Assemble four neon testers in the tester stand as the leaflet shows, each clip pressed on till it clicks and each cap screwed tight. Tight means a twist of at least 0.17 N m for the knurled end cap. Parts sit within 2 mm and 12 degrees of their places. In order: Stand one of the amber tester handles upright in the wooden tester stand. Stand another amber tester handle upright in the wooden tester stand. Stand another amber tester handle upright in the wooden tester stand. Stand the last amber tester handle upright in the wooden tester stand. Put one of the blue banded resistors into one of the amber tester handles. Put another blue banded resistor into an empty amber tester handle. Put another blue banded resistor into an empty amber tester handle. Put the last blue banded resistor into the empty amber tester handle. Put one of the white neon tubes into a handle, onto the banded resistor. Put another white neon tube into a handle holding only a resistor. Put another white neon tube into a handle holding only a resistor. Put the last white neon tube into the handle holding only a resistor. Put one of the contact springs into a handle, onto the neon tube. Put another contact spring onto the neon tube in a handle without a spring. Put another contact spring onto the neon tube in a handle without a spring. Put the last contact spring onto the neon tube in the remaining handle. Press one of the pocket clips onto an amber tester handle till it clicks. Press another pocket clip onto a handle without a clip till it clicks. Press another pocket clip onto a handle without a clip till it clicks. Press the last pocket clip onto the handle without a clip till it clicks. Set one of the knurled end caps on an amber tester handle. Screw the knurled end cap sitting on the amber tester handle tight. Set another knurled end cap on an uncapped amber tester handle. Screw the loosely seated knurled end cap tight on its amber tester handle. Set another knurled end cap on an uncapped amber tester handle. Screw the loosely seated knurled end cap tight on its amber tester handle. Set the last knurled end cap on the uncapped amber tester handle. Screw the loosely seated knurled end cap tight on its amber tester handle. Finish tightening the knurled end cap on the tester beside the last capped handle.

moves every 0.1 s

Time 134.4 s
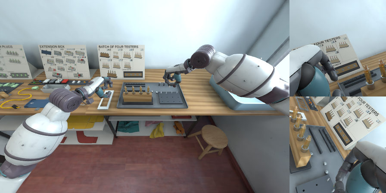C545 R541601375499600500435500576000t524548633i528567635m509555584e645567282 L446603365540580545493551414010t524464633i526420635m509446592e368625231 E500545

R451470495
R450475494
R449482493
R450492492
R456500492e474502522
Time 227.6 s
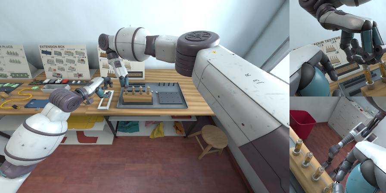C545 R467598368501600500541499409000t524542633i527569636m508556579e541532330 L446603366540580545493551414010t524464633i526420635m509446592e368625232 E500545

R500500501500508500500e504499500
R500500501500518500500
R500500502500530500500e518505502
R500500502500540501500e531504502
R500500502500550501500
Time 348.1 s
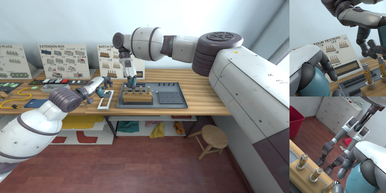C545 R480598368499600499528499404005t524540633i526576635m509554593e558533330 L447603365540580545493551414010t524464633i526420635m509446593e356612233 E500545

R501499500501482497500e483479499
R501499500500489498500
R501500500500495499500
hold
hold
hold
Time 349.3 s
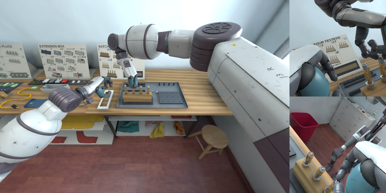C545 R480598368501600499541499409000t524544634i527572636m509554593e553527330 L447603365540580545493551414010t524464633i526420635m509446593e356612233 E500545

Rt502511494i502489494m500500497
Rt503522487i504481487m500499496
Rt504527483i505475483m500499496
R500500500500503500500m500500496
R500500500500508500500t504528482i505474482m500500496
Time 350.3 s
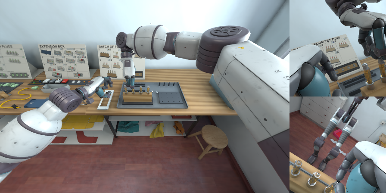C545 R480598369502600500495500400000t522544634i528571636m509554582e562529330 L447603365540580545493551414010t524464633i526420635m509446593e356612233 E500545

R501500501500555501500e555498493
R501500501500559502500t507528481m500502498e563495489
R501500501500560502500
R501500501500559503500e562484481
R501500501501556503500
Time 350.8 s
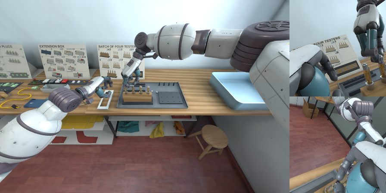C545 R480598369503600499419502442000t522544634i527571636m509556579e589524324 L447603365540580545493551414010t524464633i526420635m509446593e356612233 E500545

R501499500501551503500e540463479
R500500499501545503500
R499500499501541502500e507443482
R499500499501534501500
R500500499501524501500
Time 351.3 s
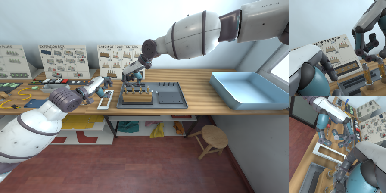C545 R480598370501600499403501525000t522544634i527571636m509556579e597500315 L447603365540580545493551414010t524464633i526420635m509446593e356612233 E500545

R500500499501516501500
R500500499501513501500e481464491
R499500499501512500500
R499500499500512500500
R499500499500512500500
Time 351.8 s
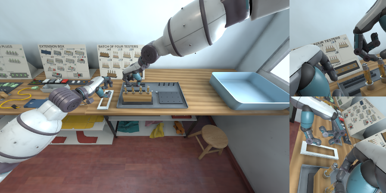C545 R481598370500600499412500548000t522544634i527571636m509556579e587482311 L447603365540580545493551414010t524464633i526420635m509446593e356612233 E500545

R499501499500512500500
R500501500501512499500e455461486
R499501500501512499500e461469488
R500501499500512499500e473480491
R500501499500512500500e485490495
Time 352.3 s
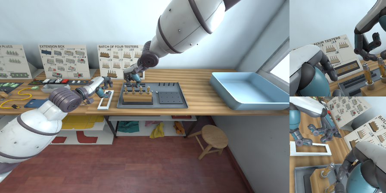C545 R481598370500600500423500564000t522544634i527571636m509556579e571467306 L447603365540580545493551414010t524464633i526420635m509446593e356612233 E500545

R500501499500511500500t508529481i506474482
R499501500500511500500e506505503
R499501500500511500500
R499501500501511499500
R500502500501511499500
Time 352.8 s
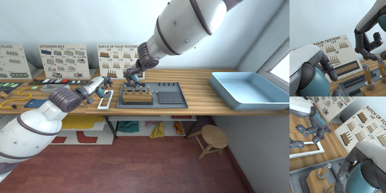C545 R481598370500600499439500579000t524544634i527571636m509556579e573469306 L446603365540580545493551414010t524464633i526420635m509446593e356612233 E500545

R499502500500512500500
R499502500500517500500e508514508
R499503499500527500500e513526514
R500503499501533500500e514535518
R500503499500532500500e509537519
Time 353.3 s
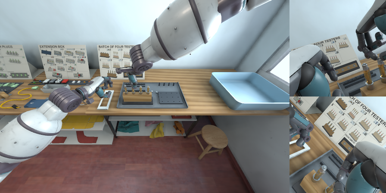C545 R482598369499600500472500596000t525544634i527571636m509556579e579478311 L447603365540580545493551414010t524464633i526420635m509446593e356612233 E500545

R499504500500527499500e503532517
R499504500500522499500e498529515
R499504499500520499500e496525513
R500504499500519499500e491522512
R500505500500519499500e485512509
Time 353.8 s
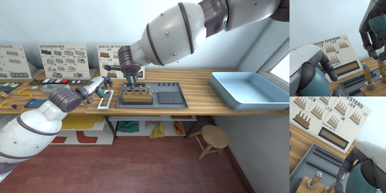C545 R482598369499600500508500600000t523544634i527572636m509556579e580491318 L447603365540580545493551414010t524464633i526420635m509446593e356612233 E500545

R500505500500519499500
R500505499500519499500
R500505499499519499500
R500505499499517499500e486514508
R500505500499512499500e491517508
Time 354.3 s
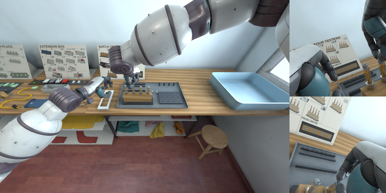C545 R482599369500600500542500591000t520545634i527572636m509556579e572494320 L447603365540580545493551414010t524464633i526420635m509446593e356612233 E500545

R501505499500508499500e495514506
R501505499500507499500e494511505
R500505500500507499500e493508504
R500505500499507499500e492505503
R500505500499507499500e491502502
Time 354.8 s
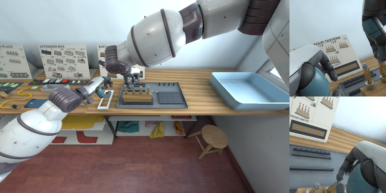C545 R482599369500600501552499585000t520545634i527572636m509556579e570498322 L447603365540580545493551414010t524464633i526420635m509446593e356612233 E500545

R500501501500499500500
hold
Rt512529480
R500501500
hold
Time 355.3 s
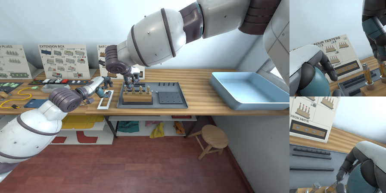C545 R482598369500600501551500586000t520545634i527571636m509556579e571498322 L447603365540580545493551414010t524464633i526420635m509446593e356612233 E500545

Rt508520488i504482489
R500500500t502505498i501495498
Rt500499500i500501500
R500499500
Rt500498500i500502500
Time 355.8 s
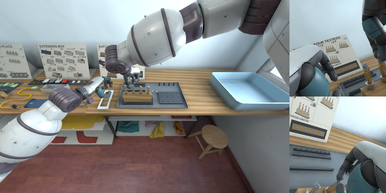C545 R482598369500600501552499586000t520544634i527572636m509556579e571498322 L447603365540580545493551414010t524464633i526420635m509446593e356612233 E500545

Rt501497500i500502500m500499502
R500499500t502495500i499505500m500499507
Rt503493499i499507499m500498509
Rt503494499i499507499m500499509
R500499500m500500507
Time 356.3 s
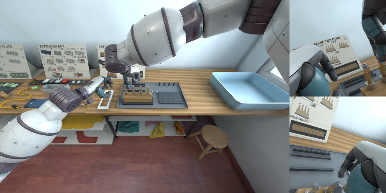C545 R482598369500600501552499586009t523537633i526580635m509553588e571497322 L447603365540580545493551414010t524464633i526420635m509446593e356612233 E500545

R500497500
R501489501
R504484503500497500500
R511485507500489500500m500500501
R521492513500480500500e537495490
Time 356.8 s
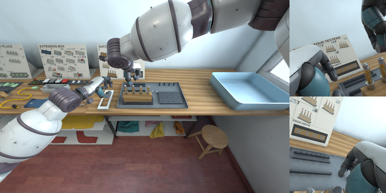C545 R484593371500600501543499590012t524535633i526582635m509554593e575495320 L447603365540580545493551414010t524464633i526420635m509446593e356612233 E500545

R533497522500468500500e557500485
R541502528500460500500e571510481
R545511531500457500500e574520479
R544522529499459501500e563526481
R539532527500463501500e551531485
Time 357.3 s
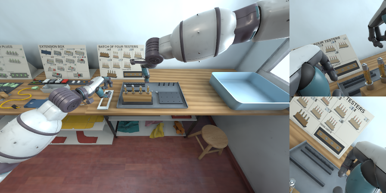C545 R503598384501600499478501597012t524535633i526582635m509554593e604500312 L446603365540580545493551414010t524464633i526420635m509446593e355612233 E500545

R534537524500467501500e537531490
R528538519500471501500e522521494
R524533517500475502500e513513496
R520530514500479502500e510519499
R515532511500487501500e509530502
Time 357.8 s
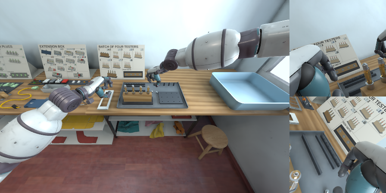C545 R515613393501600500439501579012t524535633i526582635m509554593e615511310 L447603365540580545493551414010t524464633i526420635m509446593e356612233 E500545

R510533507500494501500e506529503
R505526504e500518504
R501514501
R499505500
R500503499
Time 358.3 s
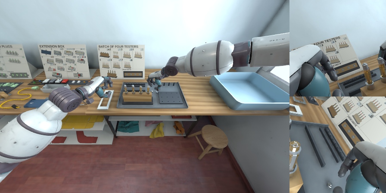C545 R517624394500600499435500576012t524535633i526582635m509554593e616519311 L447603365540580545493551414010t524464633i526420635m509446593e356612233 E500545

hold
hold
R497507501
R494513502
R494518502
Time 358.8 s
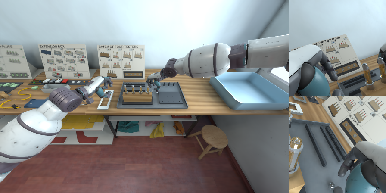C545 R516627395500600499435500576012t524535633i526582635m509554593e615521312 L447603365540580545493551414010t524464633i526420635m509446593e356612233 E500545

R496517501
R498514500e496505503
R499511500
R499506500
hold
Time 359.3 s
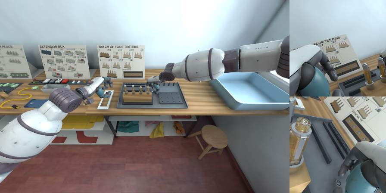C545 R515633395500600499435500576012t524535633i526582635m509554593e613525314 L447603365540580545493551414010t524464633i526420635m509446593e356612233 E500545

hold
R501500500
hold
hold
Rt500501500i500498500
Rt500505500i500495500
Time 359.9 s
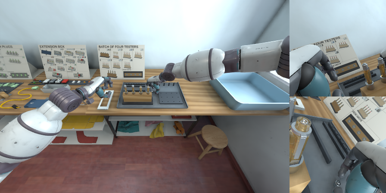C545 R515633395500600500435500576011t524536633i526580635m509554593e613525314 L447603365540580545493551414010t524464633i526420635m509446593e356612233 E500545

hold
Ri500495500
Ri500495500
Ri501495500
Rt500502500i501495500
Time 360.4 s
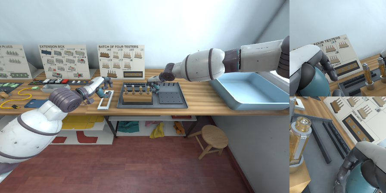C545 R515633395500600500435500576003t524540633i527573635m509554593e613525314 L447603365540580545493551414010t524464633i526420635m509446593e356612233 E500545

Rt500504500i501495500
Rt500504500i500495500
Rt500501500i500498500
Rt500501499i500498499m500500499
Rt501504498i501496497m500500497
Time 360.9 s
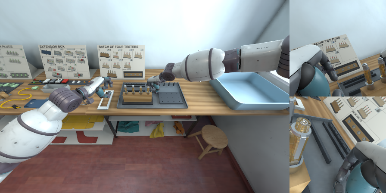C545 R515633395500600500435500576000t524542634i527569636m509554592e613525314 L447603365540580545493551414010t524464633i526420635m509446593e356612233 E500545

R500499500t501506497i501495496m500499496
R500494500i501495497m500500496
R500487500t501507497i501494497m500500496
R499482500m500500496
R499480500m500500496e502487497 Le499500500
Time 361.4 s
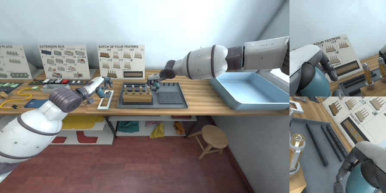C545 R515629395500600500435500576000t524542633i527569636m509554586e614523313 L447603365540580545493551414010t524464633i526420635m509446593e356612233 E500545

R498472499e502484496
R498464498500498500500m500500496e504481494
R496465496500490500500e509493493
R495470495500481500500m500500497e515517494
R495477493499474500500m500501498e519540494
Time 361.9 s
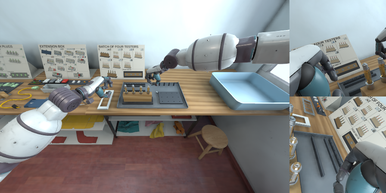C545 R514613394500600500426500567000t524542634i527569636m509554581e618519310 L447603365540580545493551414010t524464633i526420635m509446593e356612233 E500545

R495479493499469500500e514551497
R495482492499467500500m500502498e505554501
R493481491499463500500e492544507
R491479489499458500500e480528513
R488476487499454500500e469513519
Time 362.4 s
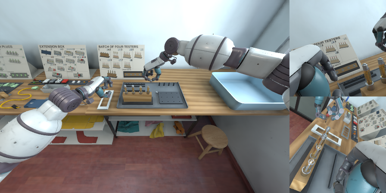C545 R509601388500600501400500505001t524542634i527569636m509556578e618540312 L447603365539580545493551414010t524464633i526420635m509446593e356612233 E500545

R487478486498452500500e461506522
R486480486498452499500e454502524
R485484485499452499500e452498523
R485489484499452499500e450495522
R486492484499452498500e447489521
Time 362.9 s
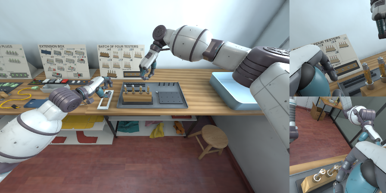C545 R504592381499600500424499435001t524542634i527569636m509556578e598541322 L447603365539580545493551414010t524464633i526420635m509446593e356612233 E500545

R486495485499453498500e449488517
R485497484499453498500e451490514
R485500484499453498500e451488513
R485500485499452497500e454473508
R487499487500455498500e458456505
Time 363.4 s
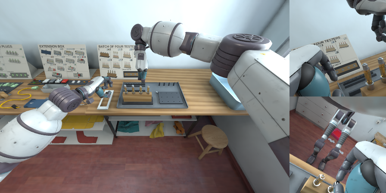C545 R496591373499600499504499400001t524542634i527569636m509556578e575533328 L447603365539580545493551414010t524464633i526420635m509446593e356611233 E500545

R490500488500459498500e466462502
R493502490500469498500e478479500
R493507491500482498500
R495511494500492499500
R497513497
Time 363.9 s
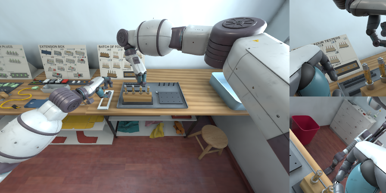C545 R493594369501600499541499409001t524542634i527569636m509556578e565524329 L447603365540580545493551414010t524464633i526420635m509446593e356612233 E500545

R499509499
R500504500
hold
hold
hold
R500501500t500508497i501493497
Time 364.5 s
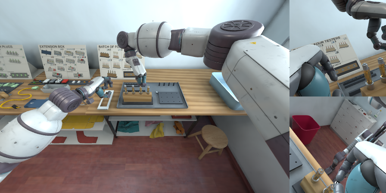C545 R493596369501600499541499409001t524542634i527569636m509556578e565526329 L447603365540580545493551414010t524464633i526420635m509446593e356612233 E500545

R500503499i501492496
R500504499t500508496
R500503499
R500502500
R500503500
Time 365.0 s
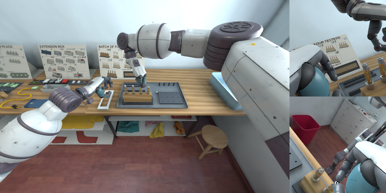C545 R493597368501600499541499409000t524542634i527570636m509556578e565527329 L447603365540580545493551414010t524464633i526420635m509446593e356612233 E500545

R500503500
R500503500
hold
hold
R500501500500501500500
R500500500500508500500e502497500
